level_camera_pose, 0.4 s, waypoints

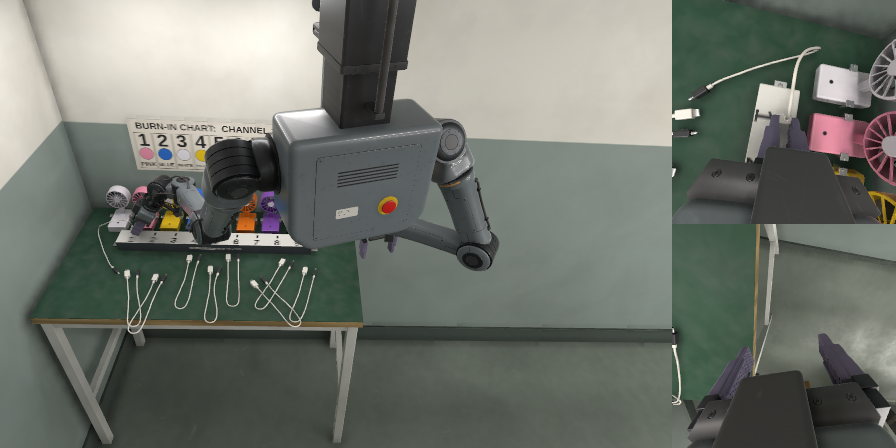R 208 1058 1166, 0 100 0, 93 0 36, 94. L -610 1073 1232, -53 85 -1, -4 -1 100, 15. Base. Camera 1133, 4 63 77, 100 -7 0
R552764541500600500593500536094 L347768558447585499496499600015 B500500500

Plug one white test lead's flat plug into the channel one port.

R552764542 L347768558447584499496499600028
